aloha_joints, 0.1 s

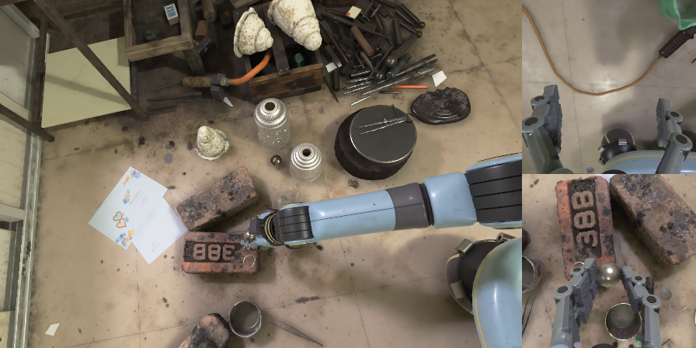R joints 39 11 60 4 -42 16, 633 -380 149, 48 -15 -87, -30 -95 0, 30. L joints 43 0 98 0 -115 0, 555 241 345, -3 0 -100, 0 -100 0, 104. Torso joints 8. Camera 548 -239 931, 4 -35 -94, -98 18 -11
[0.754, -0.002, 1.707, -0.003, -2.007, -0.001, 1.00, 0.684, 0.199, 1.041, 0.064, -0.738, 0.277, 0.28, 0.008]

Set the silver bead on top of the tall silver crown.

[0.754, -0.002, 1.708, -0.005, -2.007, -0.002, 1.00, 0.606, 0.283, 1.246, 0.107, -0.903, 0.383, 0.22, 0.008]
